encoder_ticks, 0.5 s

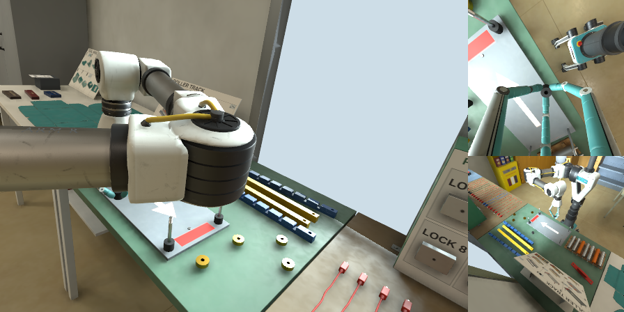R joints 96 26 -84 112 -87 96 138, 406 6 72, 0 0 -100, -61 79 0, 18, tips 0 -14 199, 13 7 199, -15 8 199. Torso joints 280. Base. Camera 232 -589 453, 62 69 -38, 78 -61 16
3142,2349,1097,3319,1054,3143,3617,18,0,-14,199,13,7,199,-15,8,199,280,0,0,2048

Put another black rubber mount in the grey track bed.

3186,2113,1110,3134,1080,3159,3674,3,0,-6,196,-1,1,194,-1,0,194,280,0,0,2048
